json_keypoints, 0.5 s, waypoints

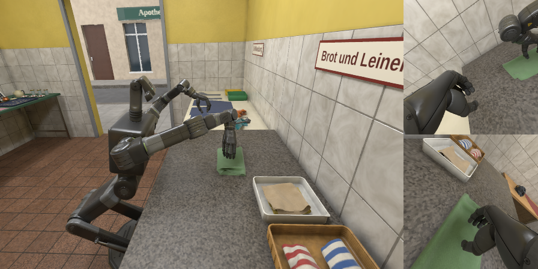R 563 -1 41, 0 0 -100, -13 -99 0, 46, tips 15 17 124, 21 77 125, 4 78 125, -12 77 122, -28 80 109. L 427 341 193, 19 -15 -97, -98 6 -21, 21, tips 15 -29 124, 21 -65 125, 4 -64 125, -13 -65 121, -28 -67 109. Base. Camera 378 -970 604, 2 91 -41, 100 -3 -3
{"right": {"points": [563.6, -0.7, 160.6, 567.7, 31.8, 40.6, 559.1, -33.5, 40.7], "thumb": [15.3, 16.7, 124.2], "index": [21.2, 77.3, 125.4], "middle": [3.8, 77.8, 124.8], "ring": [-12.4, 77.3, 121.9], "little": [-27.8, 79.6, 109.1]}, "left": {"points": [403.8, 359.4, 309.4, 407.3, 342.5, 188.9, 447.1, 340.0, 197.3], "thumb": [15.1, -28.8, 124.3], "index": [20.7, -64.6, 125.4], "middle": [4.2, -64.4, 125.0], "ring": [-12.9, -64.5, 121.4], "little": [-27.9, -67.1, 109.3]}, "base": [0.0, 0.0, 0.000]}

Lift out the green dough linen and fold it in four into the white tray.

{"right": {"points": [564.4, 0.6, 134.4, 569.0, 32.8, 14.3, 559.8, -32.2, 14.5], "thumb": [15.3, 16.5, 124.2], "index": [21.1, 77.4, 125.3], "middle": [3.9, 77.8, 124.7], "ring": [-12.4, 77.1, 121.8], "little": [-27.8, 79.3, 109.0]}, "left": {"points": [403.8, 359.2, 309.6, 407.2, 342.3, 189.1, 447.2, 339.8, 197.5], "thumb": [14.9, -28.2, 124.3], "index": [20.6, -65.2, 125.1], "middle": [4.3, -64.8, 125.2], "ring": [-12.9, -64.5, 121.9], "little": [-27.8, -67.1, 109.3]}}
